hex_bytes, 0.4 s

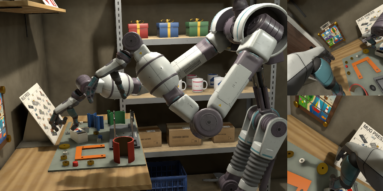R -414 530 1660, 0 100 1, -100 0 -8, 37, tips 22 19 143, 22 98 144, 8 54 93. L -164 315 1425, 0 100 -1, 96 0 27, 119, tips 21 13 152, 30 -130 154, 6 -130 154. Base. Camera 623, -1 22 98, 100 3 0

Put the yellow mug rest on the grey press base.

91A81599080F7FF7DFB05800800800800800800800800800800800800800800800000800800800800800800800800800800800800
